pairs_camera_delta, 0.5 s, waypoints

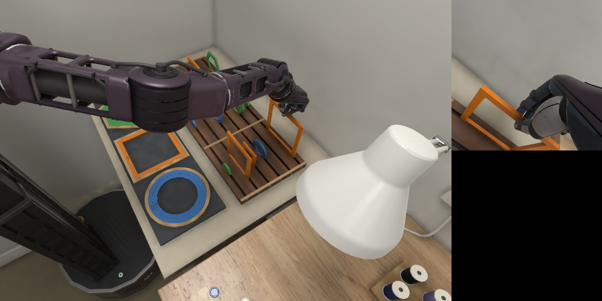R 171 -109 747, 1 58 82, 85 -43 30, 2, tips 12 31 105, 19 46 106, 5 46 105, -8 33 52, -17 33 47. Base. Camera 1567, -1 -58 -82

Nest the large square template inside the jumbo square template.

position x=-1 y=-7 z=-10 grip=-2 thumb thumb_x=+1 thumb_y=+12 thumb_z=-4 index index_x=-1 index_y=-6 index_z=-2 middle middle_x=+0 middle_y=-6 middle_z=-3 ring ring_x=+0 ring_y=+0 ring_z=-3 little little_x=+0 little_y=+0 little_z=-3
